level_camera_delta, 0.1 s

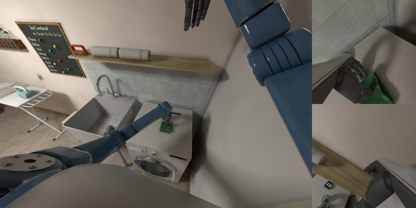R 168 54 671, 0 100 0, 34 0 94, 136, tips 21 -16 175, 30 148 177, 6 149 178, -18 150 173, -40 147 146. L 112 835 660, -6 98 -20, -21 -21 -95, 42, tips 21 -35 177, 30 -98 178, 6 -98 178, -18 -99 173, -40 -102 155. Camera 870, 0 67 75, 100 0 0

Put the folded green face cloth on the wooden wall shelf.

R500500500500500500500 L501505499500500500500t500500500i500500500m500500500r500500500l500500500
